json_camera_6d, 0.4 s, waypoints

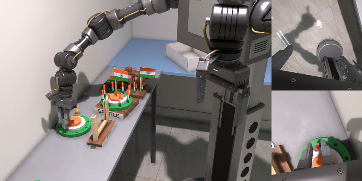R -337 143 1493, -11 97 24, -89 -20 41, 20. L 196 42 763, 2 88 47, -56 -38 73, 110. Base. Camera 908, -2 -88 -47
{"right": {"position": [-0.337, 0.143, 1.493], "rotation": [-0.444, 0.166, -0.880, -0.889, -0.198, 0.412], "gripper": 0.020}, "left": {"position": [0.196, 0.042, 0.763], "rotation": [-0.826, 0.280, -0.489, -0.564, -0.382, 0.733], "gripper": 0.110}, "base": [0.000, 0.000, 0.000]}

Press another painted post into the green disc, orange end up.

{"right": {"position": [-0.337, 0.138, 1.490], "rotation": [-0.442, 0.165, -0.882, -0.890, -0.205, 0.408], "gripper": 0.020}, "left": {"position": [0.196, 0.042, 0.763], "rotation": [-0.826, 0.280, -0.489, -0.564, -0.382, 0.733], "gripper": 0.110}, "base": [0.000, 0.000, 0.000]}
